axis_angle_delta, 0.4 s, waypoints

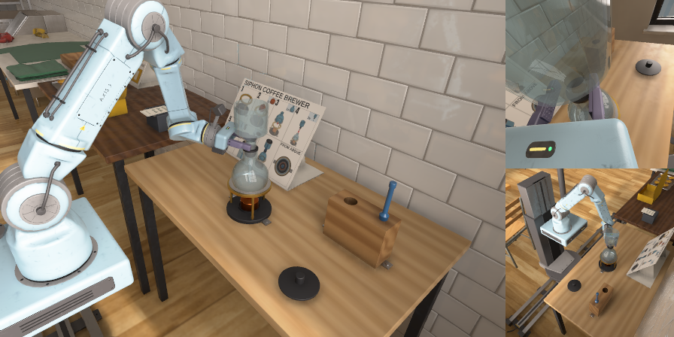R 554 -73 229, 53 -83 -15, -84 -54 1, 46. Camera 36 -697 641, 56 65 -51, 76 -64 2

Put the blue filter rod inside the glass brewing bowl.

position: -3.0 3.6 0.7
